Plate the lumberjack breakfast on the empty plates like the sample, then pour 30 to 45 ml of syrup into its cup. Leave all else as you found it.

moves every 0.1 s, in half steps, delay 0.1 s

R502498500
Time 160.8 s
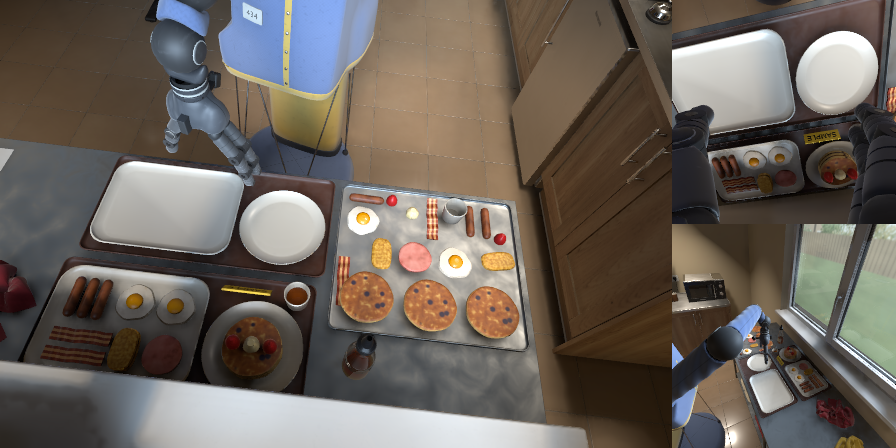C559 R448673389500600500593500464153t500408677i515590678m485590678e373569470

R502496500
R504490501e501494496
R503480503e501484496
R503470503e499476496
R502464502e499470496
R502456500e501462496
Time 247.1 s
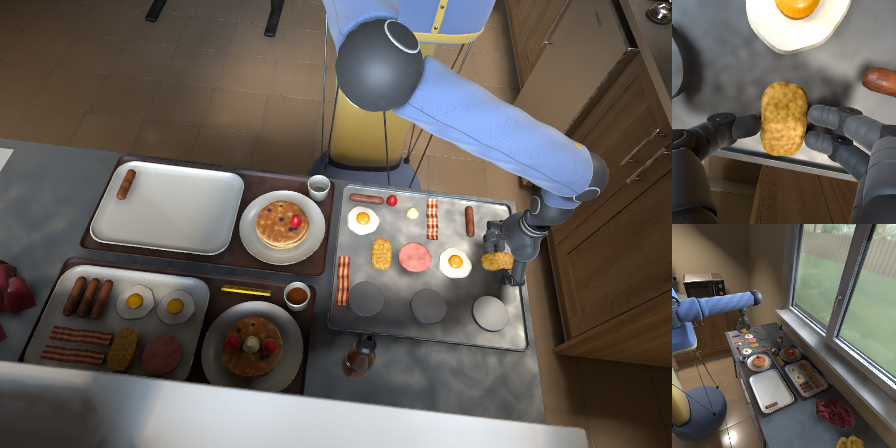C559 R616733361500600501493499600045t500466660i515533661m485533661e521598372

Rt500503500i500496500m500496500
Rt500504499i500499499m500499499
Rt500506499i500498499m500499499
R500496502t500506498i500497499m500498499
R500484502i500497499
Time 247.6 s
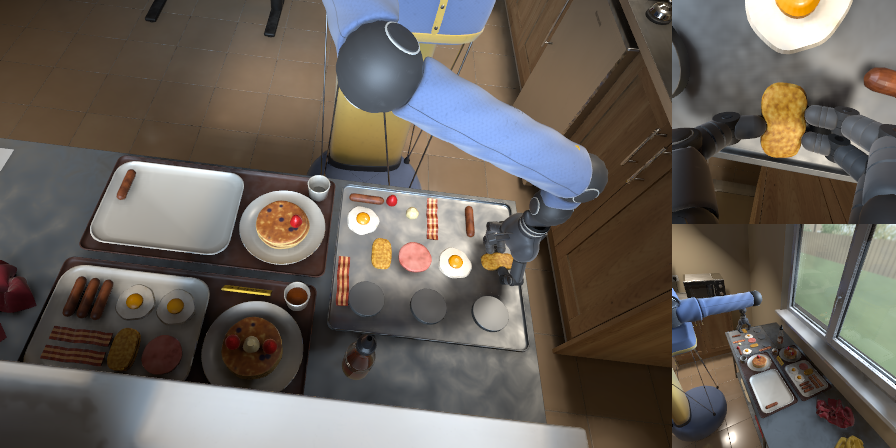C559 R616734361500600501493499600037t500471658i515530660m485530660e521599372

R502468500e500474500
R502448500t500503499i500498499m500498499e498464498
R502438502
R502454502t500502500i500498500m500498500
Rt500501500
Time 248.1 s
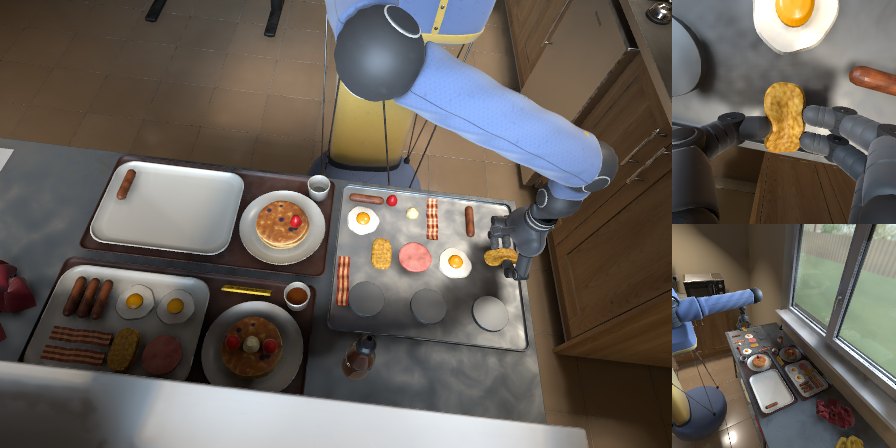C559 R616725361500600501493499600030t500475657i515528659m485528659e519592372

Ri500499500
Rt500500501
hold
Rt500499500m500500501
Ri500500501
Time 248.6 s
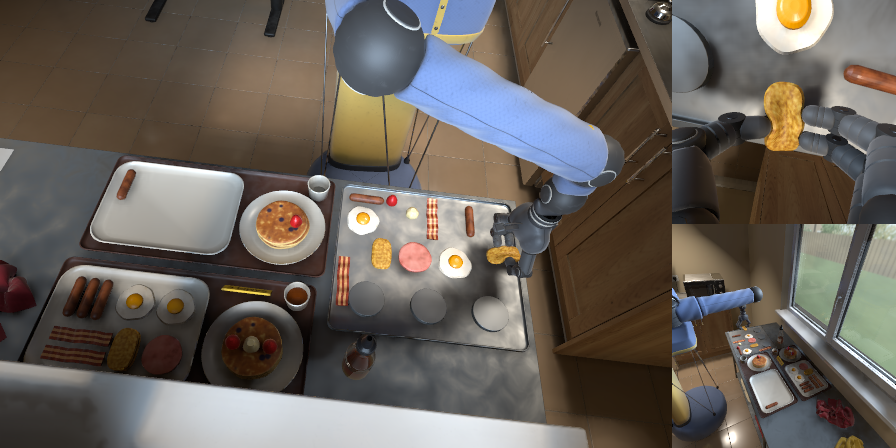C559 R616723361500600502493498600030t500475658i515527659m485527659e519591372

hold
R502498502
hold
hold
R493464503500496500500m500500499
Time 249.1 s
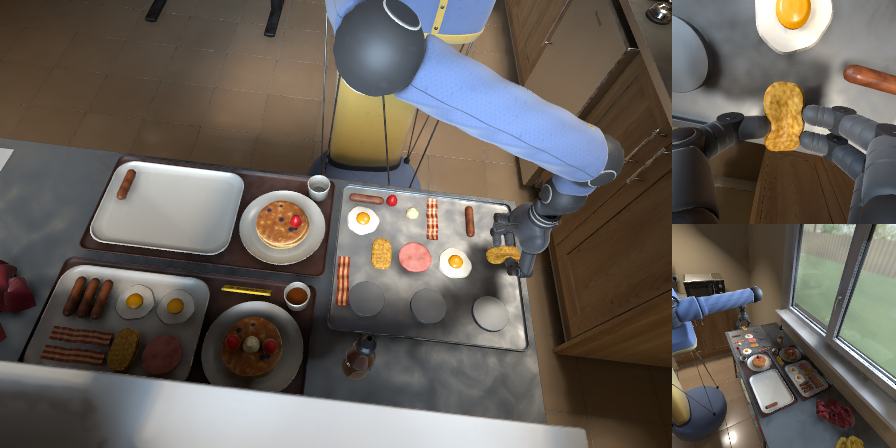C559 R616723361500600502493498600032t500474658i515528660m485528660e519591372

R481430504500492500500t500500501
R455416506500488500500
R430424511500484500500
R405442511500482500500e409446502
R393462512502482500500i500500499e405458505
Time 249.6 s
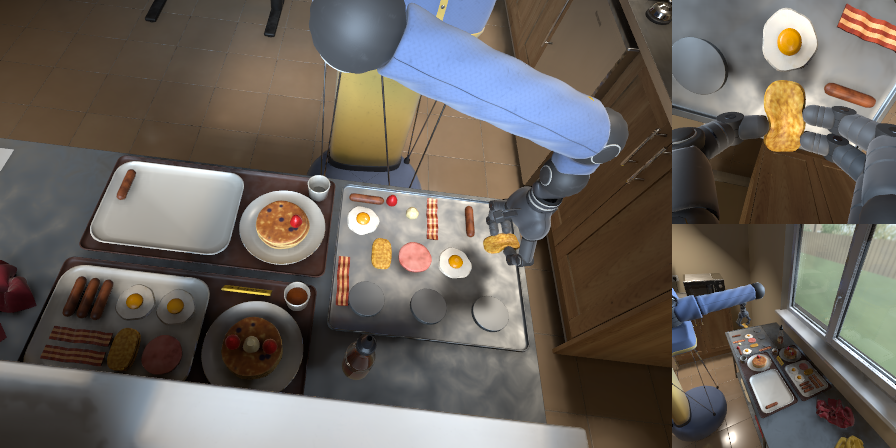C559 R608708362500600501485499599033t500473659i515528660m485528660e508579371

R389480511502482502500t500501499e398468507
R391488512502480502500
R390494514502480500500
R388496513502480500500
R386498513500478502500e400486522
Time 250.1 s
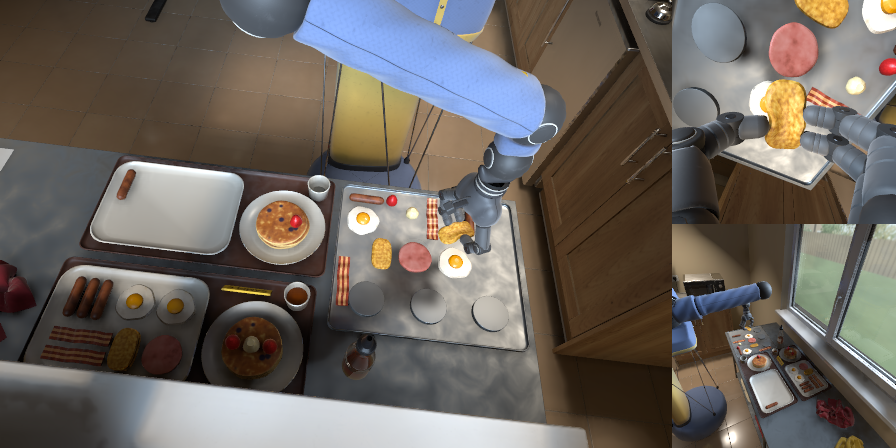C559 R579702365500600501468499595032t500474659i515528660m485528660e481571374

R390498514500478502500e406482526
R390498514502478502500e405486529
R388498513502478500500e397488536
R388498513502478500500e398490540
R390498514500476500500e404492544
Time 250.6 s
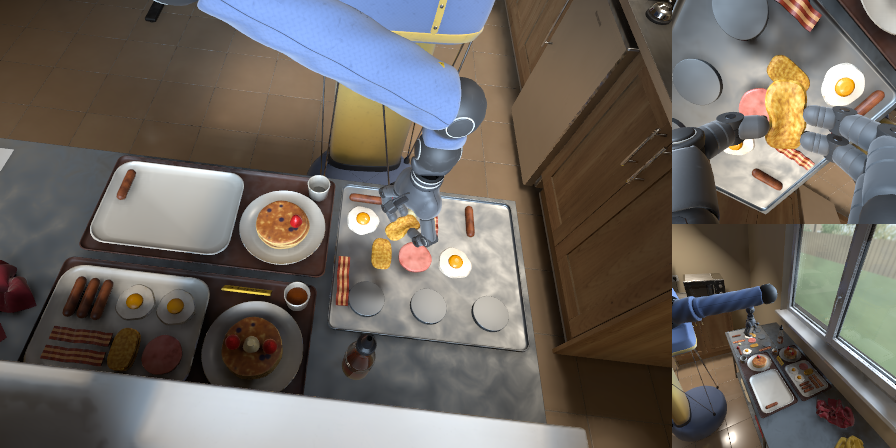C559 R548703368500600501449499586032t500474659i515528660m485528660e454566381

R388498513500476502500e405490548
R390496514500478502500e406492552
R391496512502478502500e407496555
R391496512502476502500e408494559
R391498512500476500500e409496565
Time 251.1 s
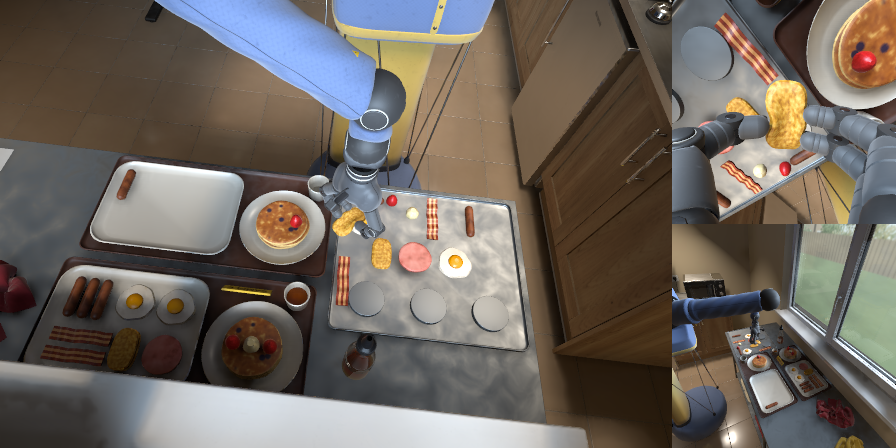C559 R518703371499600501432499574032t500474659i515528660m485528660e428563395

R388498515500476500500e412500570
R388496513500478502500e414500572
R390498514500478502500e419504574
R388498513500478502500e420502580
R388496513500478502500
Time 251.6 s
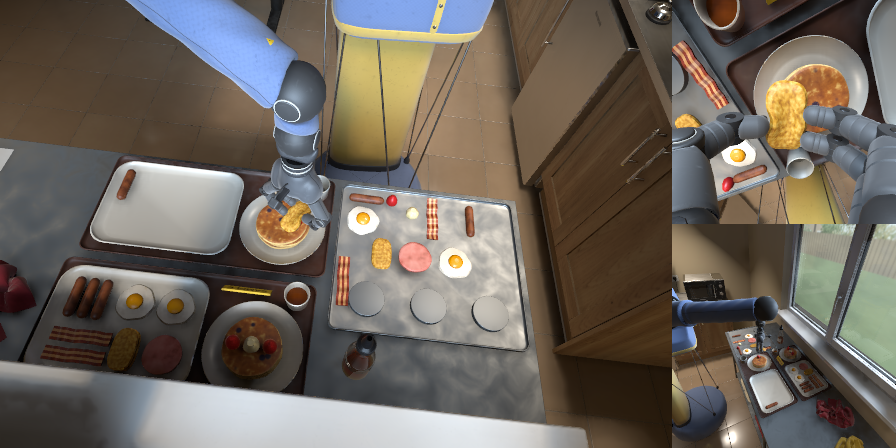C559 R488703374500600501418499557032t500474659i515528660m485528660e405562414

R393496512502478502500
R394496513500478502500e425540587
R393498512500480502500e418568598
R388498515500480502500e428562598
R388500513500480500500e447536588
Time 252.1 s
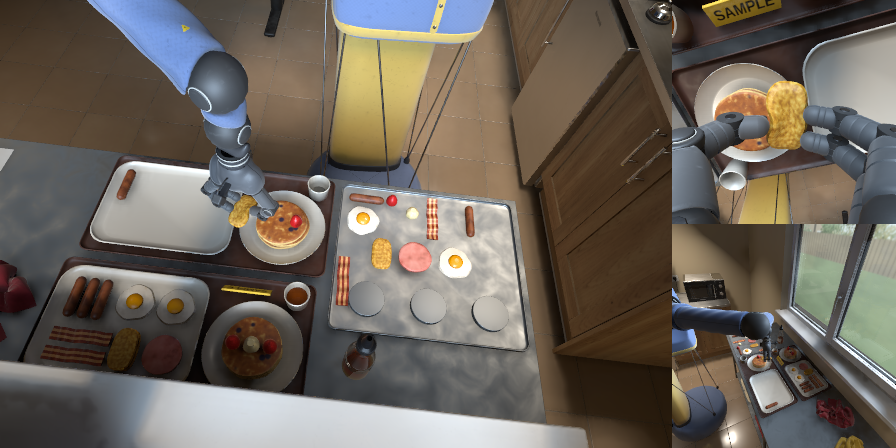C559 R459703377499600500408499540033t500474659i515528660m485528660e384570438

R391500512500480502500
R393508512500480502500
R394518513500482502500e465542574
R401540512500484502500e472548561
R413558511500484502500
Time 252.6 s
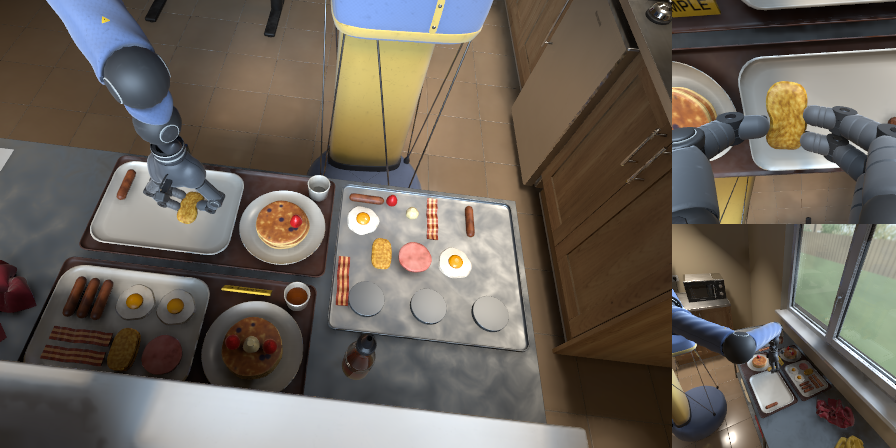C559 R430705380499600500403499522033t500474659i515528660m485528660e372578460

R443564507500486502500e489538522
R470564505500490502500e494540507
R491556504500494502500
R502546502
R504540501
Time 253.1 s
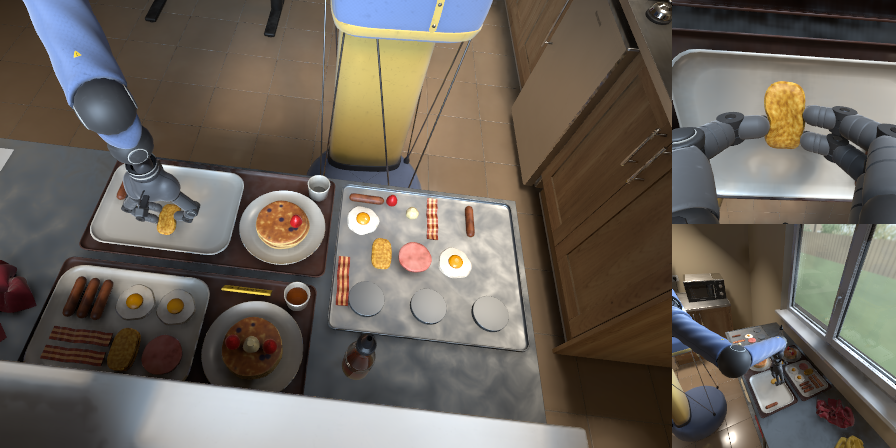C559 R415722381499600501401499512033t500474659i515528660m485528660e369588465

R504538501
R502532502
R502524502
R502512502
hold
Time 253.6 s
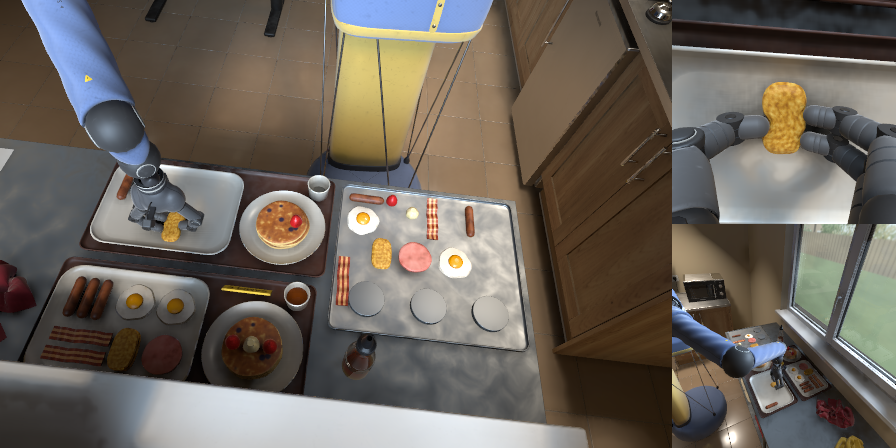C559 R415732381499600501401498512033t500474659i515528660m485529660e370591462

R503494503t500498502i500502502m500502502
R503490503t500493505i500507506m500507506
R502486500t500486509i500511509m500511509
R502484500t500488506i500510507m500510507
R502484502t500487504i500508505m500508505
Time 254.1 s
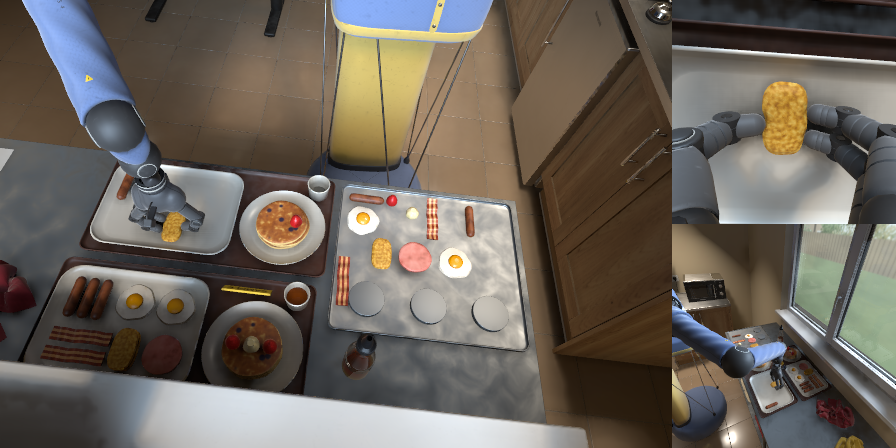C559 R416731381499600501401499512046t500467664i515535665m485535665e370591462

R502484502t500491501i500503502m500503502
R502472500t500495502i500501500m500500499
R502460500t500502500i500499499m500499499e492504517
R502466500t500504499
R501486504500500500500t500503499
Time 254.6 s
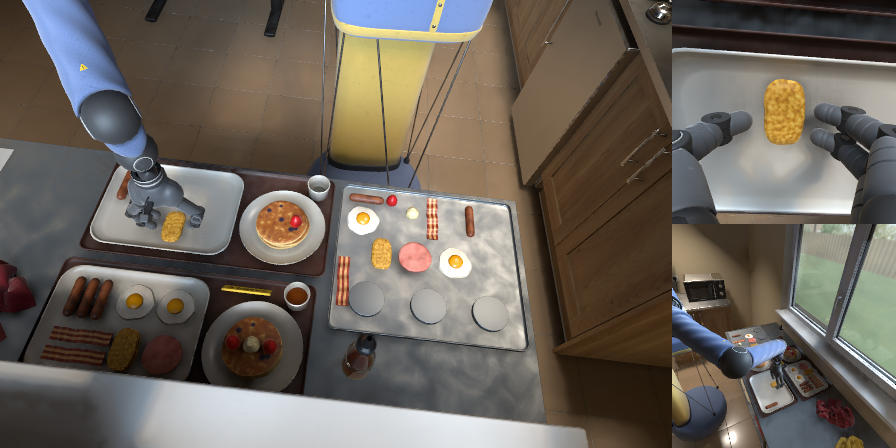C559 R416725381499600500401499512064t500455669i515541669m485541669e369591465

hold
hold
R502496500
hold
hold
